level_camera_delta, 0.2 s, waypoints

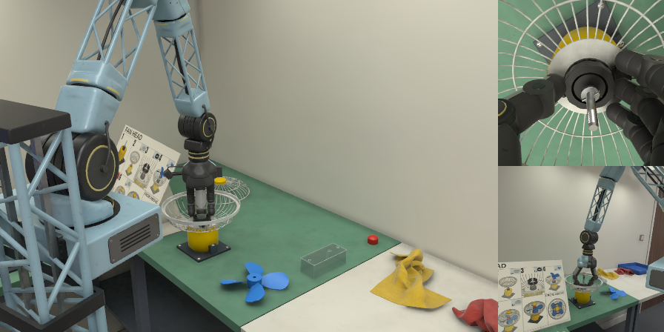R -153 689 1437, -1 100 0, -10 0 99, 46, tips 0 -27 177, 30 40 178, 0 43 180, -30 40 178. Base. Camera 807, -1 35 94, 100 2 0

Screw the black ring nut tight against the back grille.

R499499506500524499485t500533485i500500500m500472495r500500500 B500500500
